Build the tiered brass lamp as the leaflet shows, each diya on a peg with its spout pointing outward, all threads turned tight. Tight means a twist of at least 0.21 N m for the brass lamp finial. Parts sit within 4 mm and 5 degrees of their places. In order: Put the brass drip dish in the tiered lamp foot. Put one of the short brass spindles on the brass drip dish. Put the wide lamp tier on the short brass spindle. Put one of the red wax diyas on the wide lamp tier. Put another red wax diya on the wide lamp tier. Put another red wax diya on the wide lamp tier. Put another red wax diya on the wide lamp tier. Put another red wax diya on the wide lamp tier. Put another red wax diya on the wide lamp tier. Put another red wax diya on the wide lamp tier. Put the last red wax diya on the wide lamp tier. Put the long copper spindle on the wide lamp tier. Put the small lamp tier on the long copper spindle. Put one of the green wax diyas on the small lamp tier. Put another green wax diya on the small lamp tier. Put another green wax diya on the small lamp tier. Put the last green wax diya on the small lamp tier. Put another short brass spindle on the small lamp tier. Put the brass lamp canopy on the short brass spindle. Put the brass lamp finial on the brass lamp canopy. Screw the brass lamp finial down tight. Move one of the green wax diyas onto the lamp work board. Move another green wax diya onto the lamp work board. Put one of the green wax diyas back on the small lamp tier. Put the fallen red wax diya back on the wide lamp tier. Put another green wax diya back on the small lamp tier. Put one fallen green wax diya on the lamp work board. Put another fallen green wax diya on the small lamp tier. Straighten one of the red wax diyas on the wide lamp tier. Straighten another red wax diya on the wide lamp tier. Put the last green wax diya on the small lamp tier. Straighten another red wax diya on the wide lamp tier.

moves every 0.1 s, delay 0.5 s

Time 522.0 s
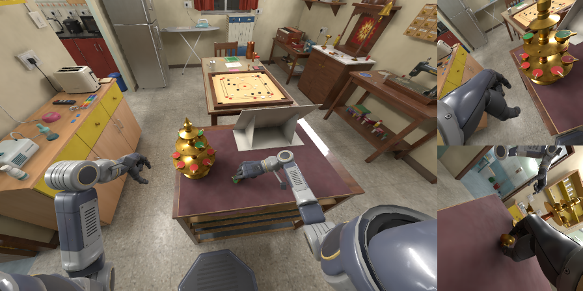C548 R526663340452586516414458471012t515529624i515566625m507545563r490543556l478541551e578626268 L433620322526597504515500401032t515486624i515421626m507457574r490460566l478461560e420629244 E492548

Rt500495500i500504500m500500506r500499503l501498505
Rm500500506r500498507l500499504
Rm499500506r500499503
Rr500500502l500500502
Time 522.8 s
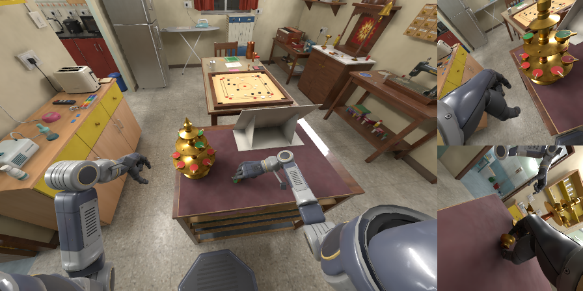C548 R526663340452586516414458471023t515521624i515574625m507545569r490542560l478540555e578626268 L433620322526597504515500401032t515486624i515421626m507457574r490460566l478461560e420629244 E492548

hold
Rl501500501
Rr500499501
R500499498 L501500499
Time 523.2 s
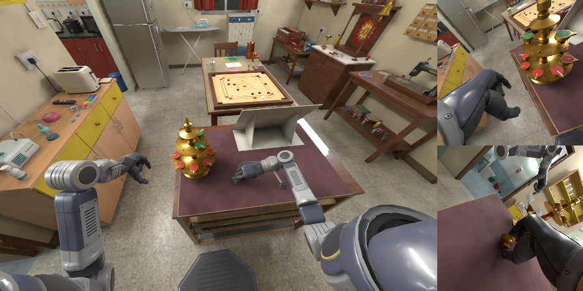C548 R526663340452586516414458471023t515521624i515574625m506544573r490541563l478540557e578626268 L433620322526597504515500401032t515486624i515421626m507457574r490460566l478461560e420629244 E492548

hold
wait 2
R500489499e505498501
R500480499
R500479498500503498500
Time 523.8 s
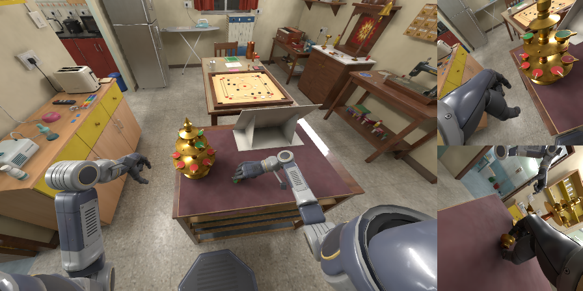C548 R526663340452586516414458471023t515521624i515574625m506544574r490540566l479540559e578627268 L433620322526597504515500401032t515486624i515421626m507457574r490460566l478461560e420629243 E492548

R499484498499507497500
R497490498497511496500
R496494498496514495500
R495495498496515495500
R495495498496515495500
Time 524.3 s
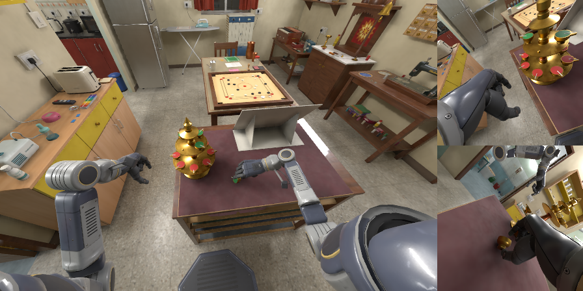C548 R526657340453587517414459472023t515521624i515574625m506544574r490540566l479540559e580626267 L433620322526597504515500401032t515486624i515421626m507457574r490460566l478461560e420629243 E492548

R496496498495516495500
R496496498495516496500t500504500i500496500
R496497498494516496500t500512500i500488500
R496498498494516497500
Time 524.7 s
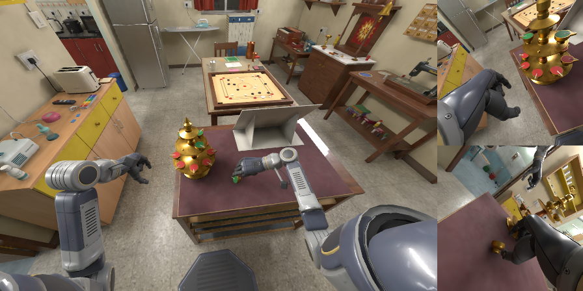C548 R525654340461590520408463486023t515521624i515574625m506544574r490540566l479540559e577628263 L433620322526597504515500401032t515486624i515421626m507457574r490460566l478461560e420629244 E492548

R496499499494516497500t500511500i501488500
R496499499494516497500t501503499i501496499
R496499498494515498500t500501500i500497500
R497499499494516498500t500501499i500497499
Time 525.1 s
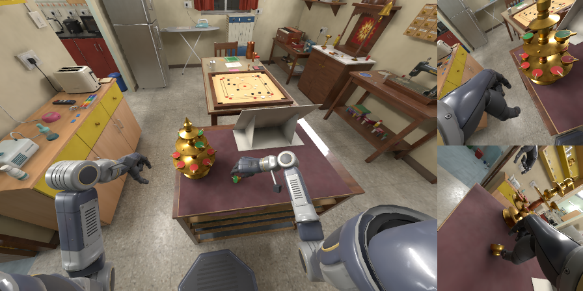C548 R524652339472594521405469511022t515521624i515573625m506544574r490540566l479540559e571631256 L433620323526597504515500401032t515486624i515421626m507457574r490460566l478461560e420629244 E492548

R497500499493516498500t500506498i501492498m500500498r500500499l500500499
R496500499493516499500t500499500i500499500m499500500r500500501l500499501
R497499499493516500500t500503499i500497499m500500499r500500499l500499500
R497500498493516500500t499498502i499504502m500500501r500500501l500500501
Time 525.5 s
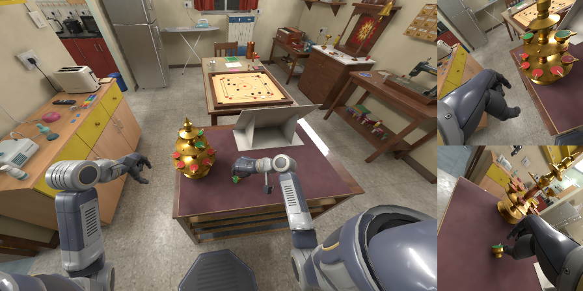C548 R522652339481597517410476536003t515534624i516560625m506544574r490540566l479540559e565633252 L433620323526597504515500401032t515486624i515421626m507457574r490460566l478461560e420629244 E492548

R497500499493517500500t500501500i500499500r500500499
R497500499493517501500t501506499i501494498m500500498r500501498l500501498
R497499499493517501500t500500501i500501500m500500501r500500501l501500500
R498500499494517502500t500499501m500500501r500500501
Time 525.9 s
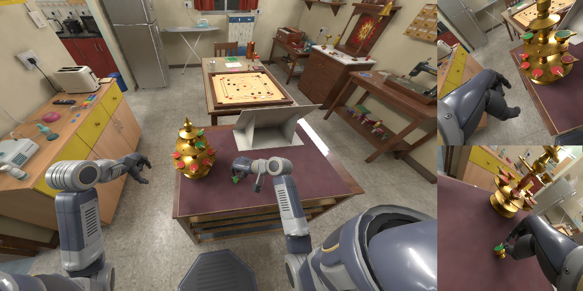C548 R521652339487599511421483559000t515536623i516555624m506544573r490540565l479539559e560634250 L433620323526597504515500401032t515486624i515421626m507457574r490460566l478461560e420629244 E492548

R498500499494516502500l500500501
R498500499494516502500
R498499499495513502500
R499500498496510502500
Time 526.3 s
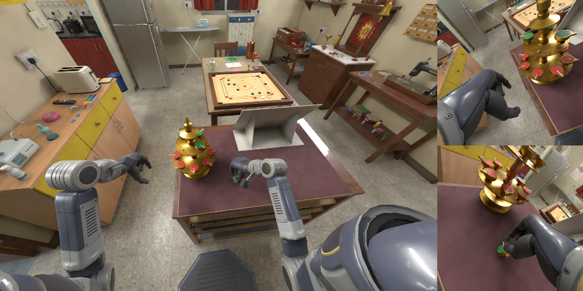C548 R520652339488599503439490578000t515536624i516555625m506544574r490540565l478539559e558634249 L433620323526597504515500401032t515486624i515421626m507457574r490460566l478461560e420629244 E492548

hold
R500499499499502501500
R500499499
hold
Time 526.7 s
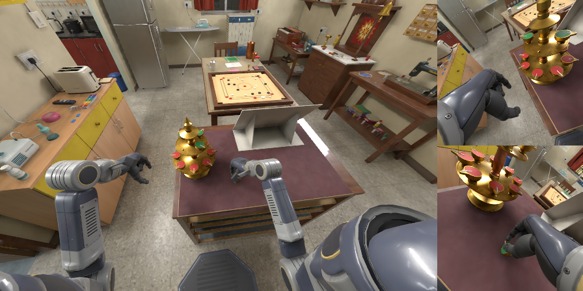C548 R519652338486599497460497592000t515536625i516558625m506544575r490540566l479539559e558634249 L433620323526597504515500401032t515486624i515421626m507457574r490460566l478461560e420629244 E492548

hold
hold
R502509501
R504517502
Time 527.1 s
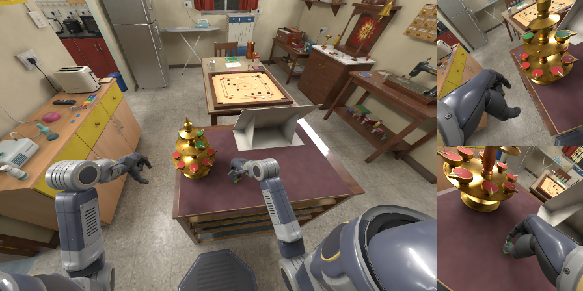C548 R518652338483598494469500595000t515536625i516558625m506544575r490540566l478540559e558634249 L433620323526597504515500401032t515486624i515421626m507457574r490460566l478461560e420629244 E492548

R505516502
R506511502
R508505503
R509500503
R510497502
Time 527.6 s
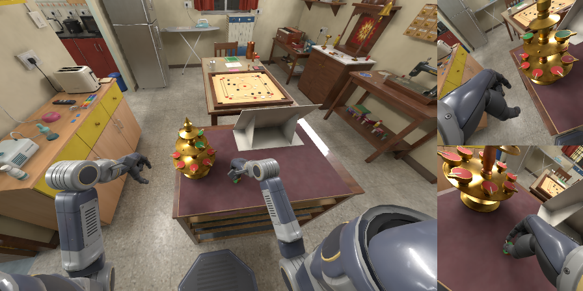C548 R518654338483598494469500595000t515536625i516558625m506544575r490540566l478540559e557634249 L433620323526597504515500401032t515486624i515421626m507457574r490460566l478461560e420629244 E492548

R510497502
R510497502e507499503
R510499502e507499503
R509499502e506500503
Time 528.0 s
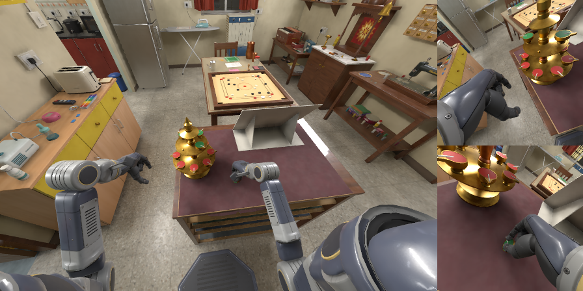C548 R521659340483598494469500595000t515536625i516558625m506544575r490540566l478540559e555634247 L433620323526597504515500401032t515486624i515421626m507457574r490460566l478461560e420629244 E492548

R509499502
R509498502
R509498502
R510499502
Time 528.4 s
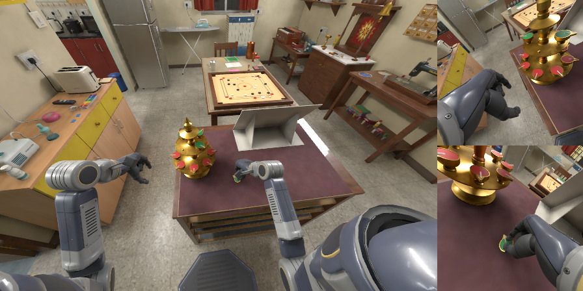C548 R525658341483598494469500595000t515536625i516558625m506544575r490540566l478540559e557634248 L433620323526597504515500401032t515486624i515421626m507457574r490460566l478461560e420629244 E492548

R510499502
R509498502
R509497502
R508495502
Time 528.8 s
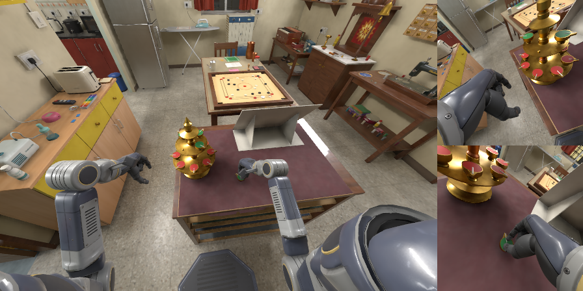C548 R529658342483598494469500595000t515536625i516558625m506544575r490540566l478540559e559634250 L433620323526597504515500401032t515486624i515421626m507457574r490460566l478461560e420629244 E492548

R506491501
R504484500
R501480499
R500487499
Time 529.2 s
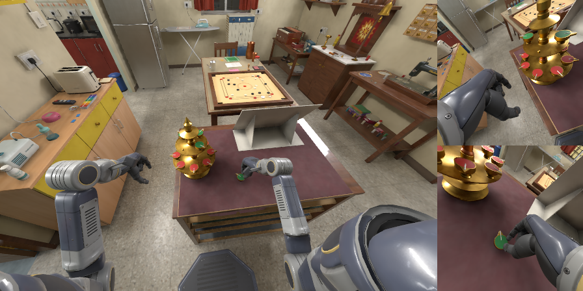C548 R533657344483598494469500595000t515536625i516558625m506544575r490540566l478540559e561634251 L433620323526597504515500401032t515486624i515421626m507457574r490460566l478461560e420629244 E492548

hold
R500499499
hold
R499498500500499500500t500496500i499504500
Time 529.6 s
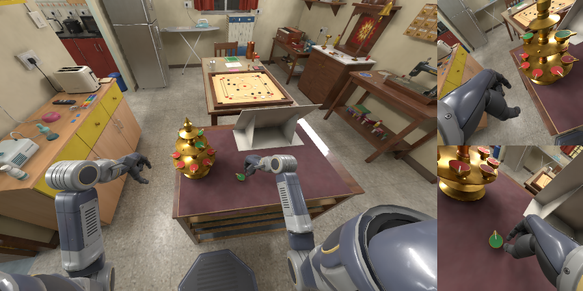C548 R535653344483598494469500595000t515536625i516558625m506544575r490540566l478540559e564633253 L433620323526597504515500401032t515486624i515421626m507457574r490460566l478461560e420629244 E492548

R495488505500496501500t500487500i499513500
R490478512500493503500t500480500i499521500
R482471520499489505500t500482500
R475468527497486506500t500489500
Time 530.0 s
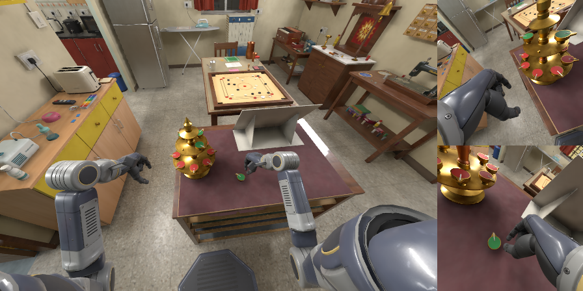C548 R535650344483598494469500595000t515536625i516558625m506544575r490540566l478540559e565633254 L433620323526597504515500401032t515486624i515421626m507457574r490460566l478461560e420629244 E492548

R469473532497486505500e521469559
R466481535498488505500
R464487536498488505500
R464490536498488505500
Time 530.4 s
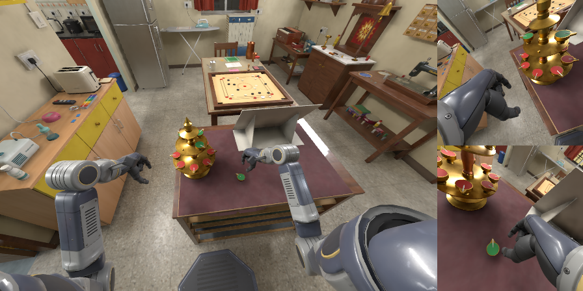C548 R532644348481598493462500592022t515521625i515573625m506544575r490540566l478540559e571631261 L433620323526597504515500401032t515486624i515421626m507457574r490460566l478461560e420629244 E492548

R464491537498488504500
R465491537497489504500
R465493532497490503500
R467496524498491503500
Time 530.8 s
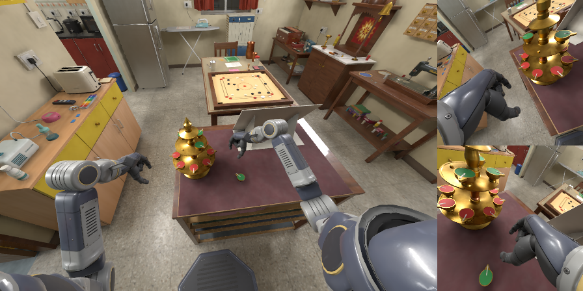C548 R518633362476596483444500583032t515514625i515579625m506544575r490540566l478540559e580618285 L433620322526597504515500401032t515486624i515421626m507457574r490460566l478461560e420629243 E492548

R472500512500493502500
R477504500500495501500
R481507492500497501500
R483508490501498500500
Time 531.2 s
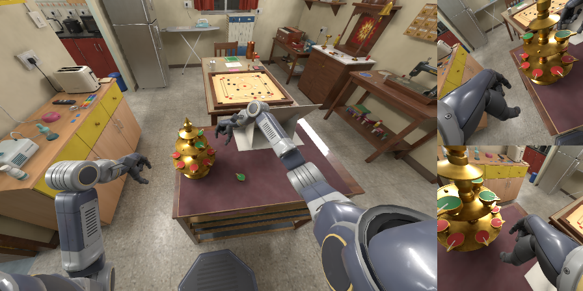C548 R502629378474593474430501571033t515514625i515579625m506544575r490540566l478540559e571604305 L433620322526597504515500401032t515486624i515421626m507457574r490460566l478461560e420629243 E492548

R483508489501498500500
R484507489500498500500
R491505493
R498501497
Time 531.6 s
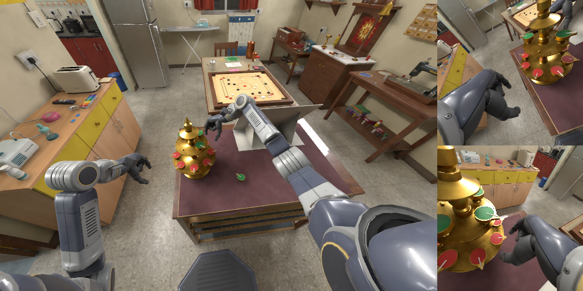C548 R489630382475592470423500564033t515514625i515579625m506544575r490540566l478540559e558596314 L433620322526597504515500401032t515486624i515421626m507457574r490460566l478461560e420629243 E492548

hold
hold
hold
hold
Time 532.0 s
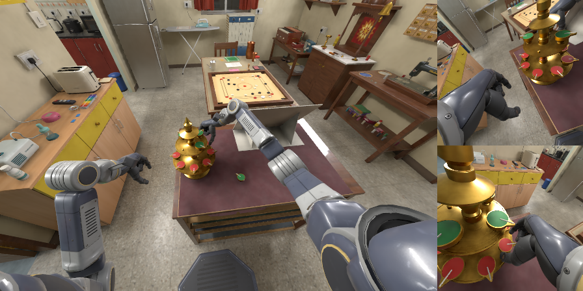C548 R483633378476592469421500562033t515514625i515579625m506544575r490540566l478540559e555597313 L433620322526597504515500401032t515486624i515421626m507457574r490460566l478461560e420629243 E492548

R501504498e502499500
R501508497
R501509498
R501508498
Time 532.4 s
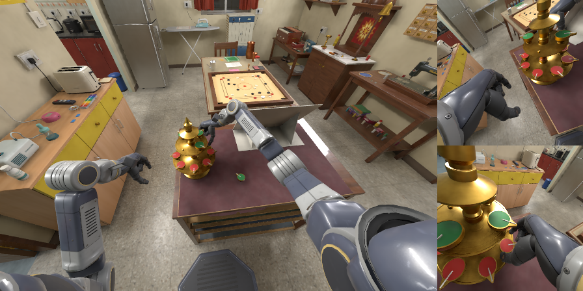C548 R483633378476592469421500562033t515514625i515579625m506544575r490540566l478540559e555598313 L433620322526597504515500401032t515486624i515421626m507457574r490460566l478461560e420629243 E492548

hold
R500501499
Rt500506500i500496500
Rt500507500i500495500
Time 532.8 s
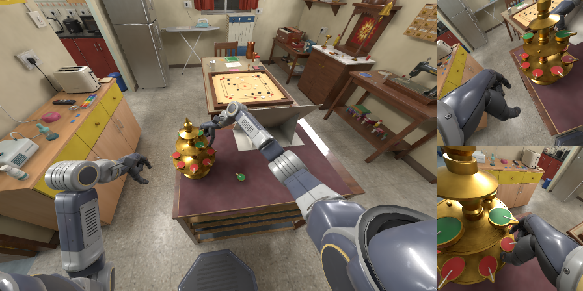C548 R483635378476592469421500562033t515514625i515579625m506544575r490540566l478540559e556598312 L433620322526597504515500401032t515486624i515421626m507457574r490460566l478461560e420629243 E492548

Ri500495500
Rt500505500i500495500
Rt500505500i500495500
Rt500500499i500495500
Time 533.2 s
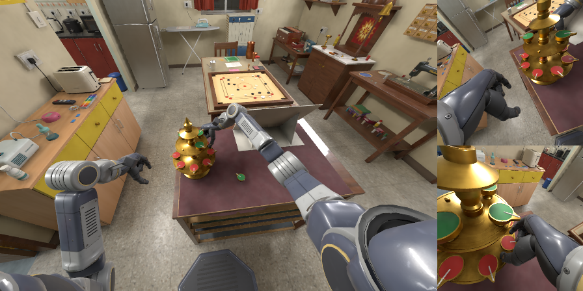C548 R483637378476592469421500562031t515515625i515579625m506544575r490540566l478540559e556599312 L433620322526597504515500401032t515486624i515421626m507457574r490460566l478461560e420629243 E492548

Rt500502499i500498500
Rt500507499i501494499m500500498r500500499l501500499
Rt501513498i501490498m500500497r500500497l501500497
Rt501514497i502488497m500500497
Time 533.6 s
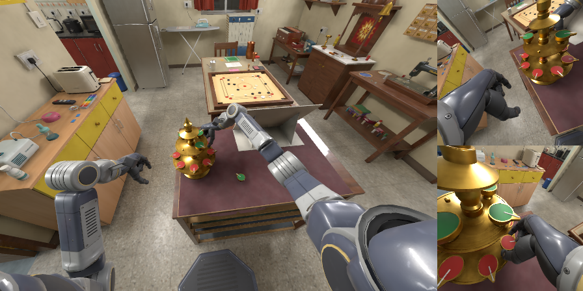C548 R483637378476592469421500562023t515521625i515574625m506544575r490540566l478540559e556599312 L433620322526597504515500401032t515486624i515421626m507457574r490460566l478461560e420629243 E492548

Rt501514497i501487497m500500497r500500497
R501499498500503500500t501514497m500500497r500500497l500500498
R501499498500507500500i501487497m500500497l500500498
R501499498500508500500m500500497r500500497l500500498
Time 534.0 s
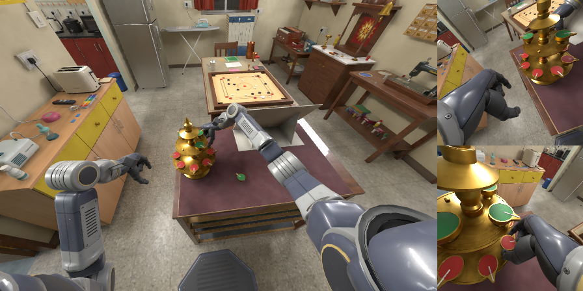C548 R483637378476592469421500562021t515521624i515572626m506544574r490540566l479540559e556599312 L433620322526597504515500401032t515486624i515421626m507457574r490460566l478461560e420629243 E492548

R502499499500508500500m500500497r500500497l500501498
R502499499500509500500
R501499498500509500500m500500497r500501497l500501498
R501500498501508500500
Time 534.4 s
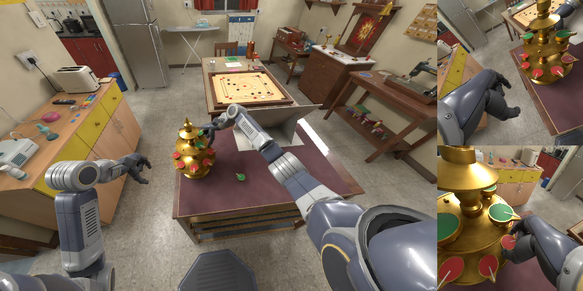C548 R483637377475592470423500564020t515522624i515572625m506544570r490540562l479540556e556599312 L433620322526597504515500401032t515486624i515421626m507457574r490460566l478461560e420629243 E492548

R501499498501508500500
R501499498500508500500m500501498r499501499l500501498
R501499499500509501500
R501499499500509500500
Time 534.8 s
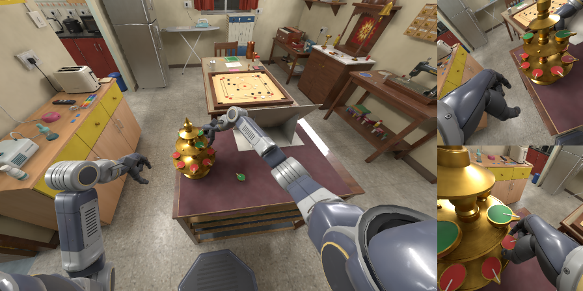C548 R484637378471592473432500574020t515522624i515572625m506544566r490540559l479541553e559603309 L433620322526597504515500401032t515486624i515421626m507457574r490460566l478461560e420629243 E492548

R501500498500508500500r500502499
R500499498500508500500e504502498
R500499498500509500500
R501499499500508500500
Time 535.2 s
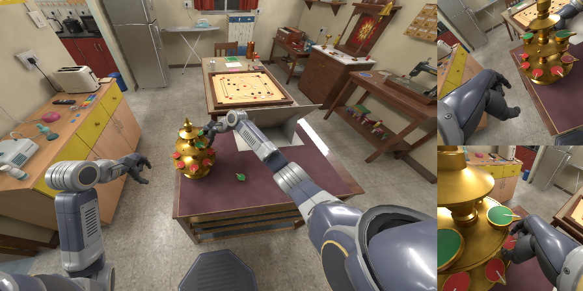C548 R484637378467592478444499583021t515522624i515572625m506545563r490541557l478542551e561607306 L433620322526597504515500401032t515486624i515421626m507457574r490460566l478461560e420629243 E492548

R501499498500507500500t501510498i502490498
Rt500503500i500497500
Rt500499500i500501500
Rt500498500i499502500
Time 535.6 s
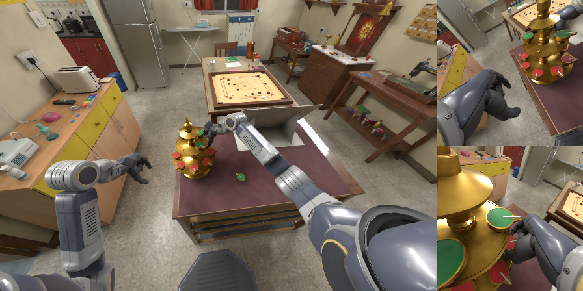C548 R484637377465592483455500589021t515522624i515572625m506545563r490543556l478542551e563608304 L433620322526597504515500401032t515486624i515421626m507457574r490460566l478461560e420629243 E492548

Rt500497500i500503500
Rt500496500i500504500
Rt500495500i500504500m500499505r500498504l500498504
Ri500503500m500498507r500499504l500499503
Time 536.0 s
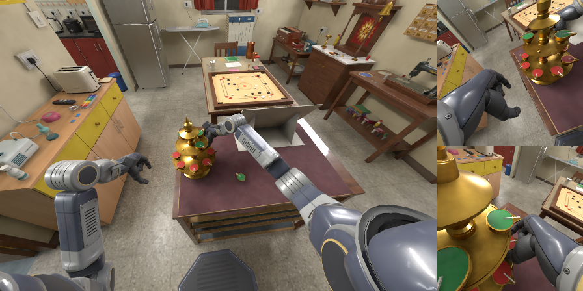C548 R484637377464592485461500592022t515522624i515572625m506545563r490543556l478542551e563609303 L433620322526597504515500401032t515486624i515421626m507457574r490460566l478461560e420629243 E492548

Rm500498508r500498507l501498506
Rm500500506r500500504l501499503
Rm500501504r500500504l500500502
Rr500500502l500500502
